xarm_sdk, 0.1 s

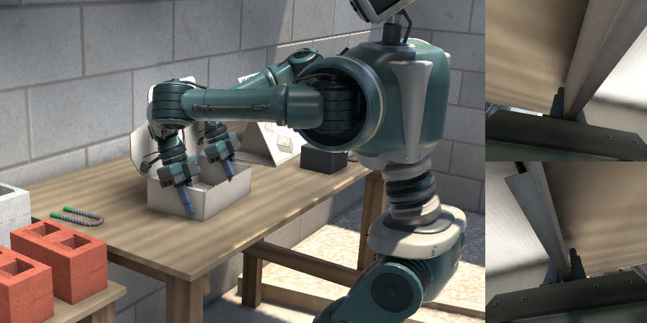R 467 -111 814, -42 -13 -90, 10 -99 9, 15. L 442 129 810, -41 -2 -91, 5 -100 0, 9. Base. Camera -424 1324 1398, 50 -82 -30, -85 -53 4
right.set_servo_cartesian([466.9, -111.3, 814.2, 174.2, 25.6, 3.2])
right.set_gripper_position(119)
left.set_servo_cartesian([442.0, 129.4, 810.1, -179.8, 24.4, 3.1])
left.set_gripper_position(70)
base.move(0.0, 0.0, 0.0)

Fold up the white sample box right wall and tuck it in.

right.set_servo_cartesian([465.0, -110.9, 805.6, 173.0, 26.9, 3.6])
right.set_gripper_position(100)
left.set_servo_cartesian([440.3, 128.4, 805.9, -179.8, 25.1, 2.4])
left.set_gripper_position(49)
